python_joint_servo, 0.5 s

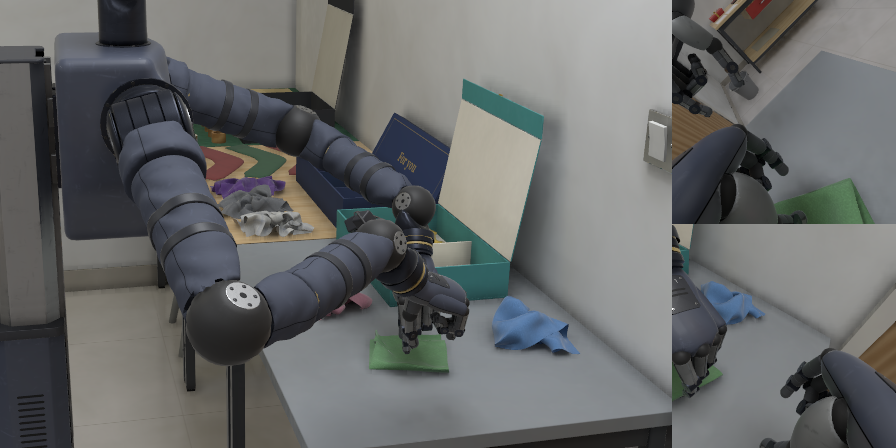R joints 14 64 -30 124 42 -53 49, 473 -240 926, 6 26 -96, 99 9 8, 29, tips 15 16 125, 15 77 126, 6 43 74, -10 40 66, -21 39 59. L joints 70 11 -94 74 103 -49 -51, 480 -97 858, -2 -2 -100, 21 98 -2, 24, tips 15 -19 125, 15 -74 126, 6 -43 74, -10 -40 66, -22 -39 59. Torso joints 741. Base. Camera -38 -1567 1556, 25 92 -31, 97 -25 2
right.servo_j([0.242, 1.113, -0.528, 2.172, 0.738, -0.917, 0.854])
right.gripper.move(0.029)
right.move_thumb(0.015, 0.016, 0.125)
right.move_index(0.015, 0.077, 0.126)
right.move_middle(0.006, 0.043, 0.074)
right.move_ring(-0.010, 0.040, 0.066)
right.move_little(-0.021, 0.039, 0.059)
left.servo_j([1.217, 0.199, -1.646, 1.290, 1.794, -0.859, -0.882])
left.gripper.move(0.024)
left.move_thumb(0.015, -0.019, 0.125)
left.move_index(0.015, -0.074, 0.126)
left.move_middle(0.006, -0.043, 0.074)
left.move_ring(-0.010, -0.040, 0.066)
left.move_little(-0.022, -0.039, 0.059)
torso.move(0.741)
base.move(0.000, 0.000, 0.000)

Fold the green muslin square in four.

right.gripper.move(0.028)
right.move_index(0.015, 0.076, 0.126)
right.move_middle(0.007, 0.043, 0.074)
right.move_little(-0.022, 0.039, 0.059)
left.servo_j([1.196, 0.117, -1.618, 1.157, 1.859, -0.963, -1.107])
left.move_ring(-0.010, -0.040, 0.065)
